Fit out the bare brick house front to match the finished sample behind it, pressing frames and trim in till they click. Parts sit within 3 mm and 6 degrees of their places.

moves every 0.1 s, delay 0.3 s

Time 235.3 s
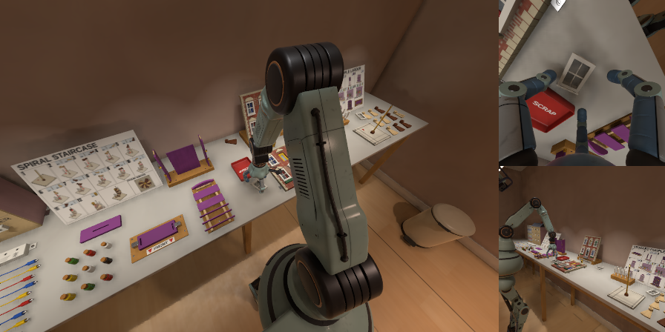C551 R512671366500600500430500428086t500449646i544526647m456525647e524532327

R501514500500499500500
R501519500
R500520500
R500516499
R500509499
R500504500
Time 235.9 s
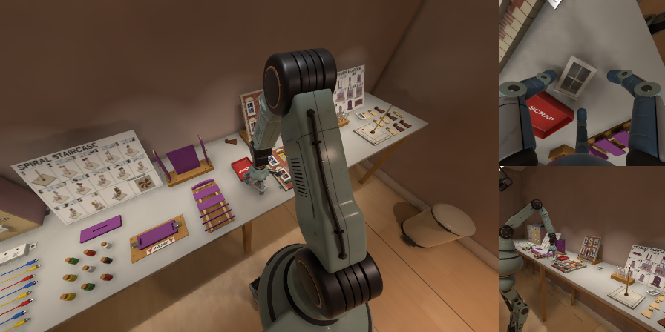C551 R513677366500600500431500428086t500449646i544526647m456525647e523535330

hold
hold
hold
Rt500508500i485491500m515491500
hold
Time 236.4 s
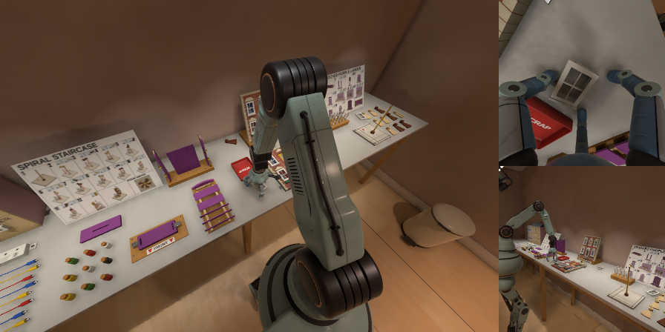C551 R513682366500600500431500428086t500449646i544526647m456525647e522539333

Ri486492500m514492500
hold
Rt500502500i495496500
Rt500503500i494495499m503497499
Rt500505500i494494499m504496499
Rt500506500i495494498m504495499
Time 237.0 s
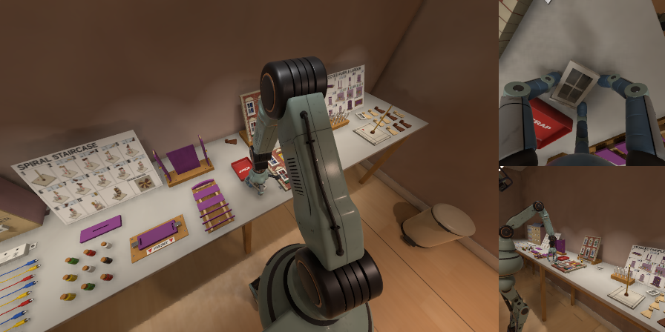C551 R513681366500600500431500428059t500456647i529518647m471517647e522539333

Rt500507500m504496499
Rt500509499i497495498m503496499
hold
hold
R500492500
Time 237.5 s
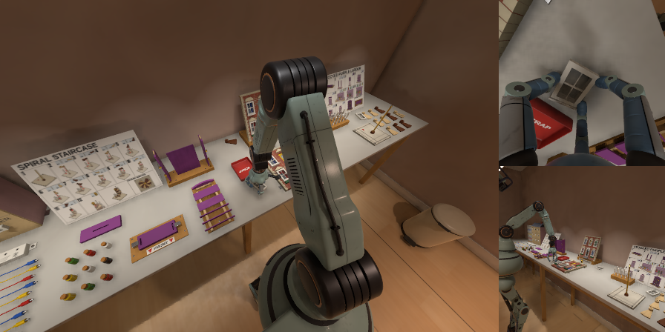C551 R513681366500600500431500428055t500456647i526516647m473516647e522539333

R502483501500502500500
R510475505500513500500
R520472510499526500500
R528479514499535500500
R531491516499540500500
